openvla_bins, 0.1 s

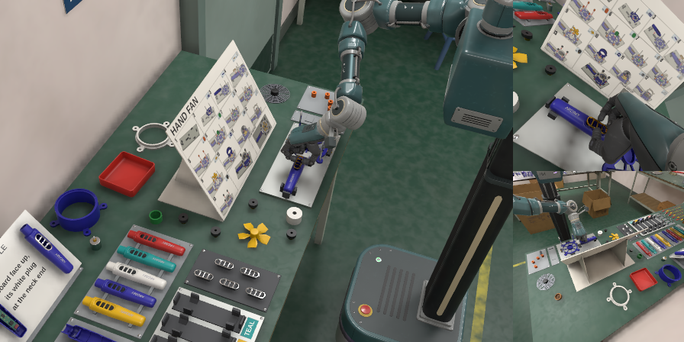R 118 -23 1657, -6 73 68, -95 -26 19, 6, tips 18 32 106, 18 61 108, 6 44 64, -10 41 57, -22 41 52. Base. Camera 1963, 5 -69 -72

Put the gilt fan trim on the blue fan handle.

128 128 128 125 127 128 0 128 128 128 128 128 128 128 128 128 128 128 128 128 128 128 128 128 128
